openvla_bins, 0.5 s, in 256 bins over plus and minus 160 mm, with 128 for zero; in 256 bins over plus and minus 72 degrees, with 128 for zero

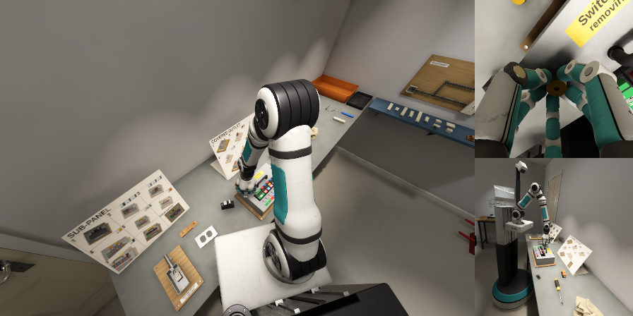R 45 184 890, 0 64 77, 55 64 -53, 24, tips 0 -18 146, 20 -8 147, 13 19 146, -13 14 147, -16 -6 146. Base. Camera 921, 0 -64 -77

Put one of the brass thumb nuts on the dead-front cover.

130 127 127 128 77 66 72 128 120 129 135 126 128 132 134 129 123 136 128 118 124 128 128 128 128
